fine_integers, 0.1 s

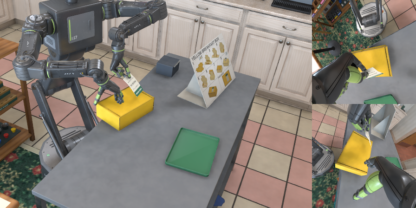R 484 -138 985, -9 -16 -98, 13 98 -17, 96, tips 15 -12 123, 21 106 124, 4 106 126, -12 107 121, -28 105 102. L 421 46 1019, 67 26 -69, 57 42 71, 0, tips 16 -41 124, 17 -51 125, 6 -45 63, -10 -43 56, -22 -42 51. Base. Camera 1546 -975 1946, -54 61 -58, 70 71 8
48448,-13751,98505,-2095,-30462,2576,9600,1492,-1189,12307,2148,10577,12383,368,10578,12560,-1226,10669,12139,-2840,10460,10210,42125,4550,101852,12158,21934,8231,0,1551,-4067,12394,1675,-5051,12509,631,-4531,6280,-1009,-4329,5569,-2209,-4218,5059,0,0,0

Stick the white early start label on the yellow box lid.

48467,-13807,98484,-2096,-30459,2581,9600,1509,-1185,12344,2089,10659,12424,446,10592,12546,-1260,10681,12206,-2818,10435,10190,42520,1798,101855,13700,20563,7513,0,2108,-5672,11788,1908,-3669,11899,632,-4500,6271,-1040,-4269,5592,-2172,-4219,5050,8,-4,1
